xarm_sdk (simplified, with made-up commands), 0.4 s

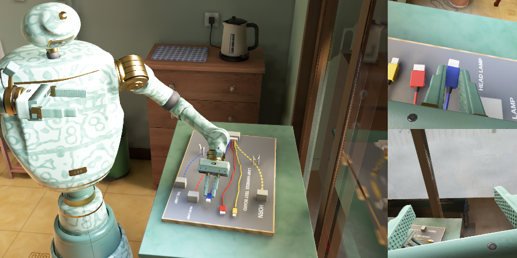R 430 5 612, 35 93 -7, 93 -35 10, 110. L 300 425 88, 60 -47 -64, -62 -79 0, 18. Base. Camera 1304 -92 1043, -78 35 -52, 41 91 0
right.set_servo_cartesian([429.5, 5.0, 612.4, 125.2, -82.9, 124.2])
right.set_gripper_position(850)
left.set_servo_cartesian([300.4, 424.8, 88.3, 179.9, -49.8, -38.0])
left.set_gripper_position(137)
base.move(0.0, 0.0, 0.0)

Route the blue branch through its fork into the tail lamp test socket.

right.set_servo_cartesian([429.2, 4.6, 612.5, 125.2, -82.9, 124.2])
left.set_servo_cartesian([254.1, 403.9, 170.9, 179.6, -52.1, -45.7])
left.set_gripper_position(1)
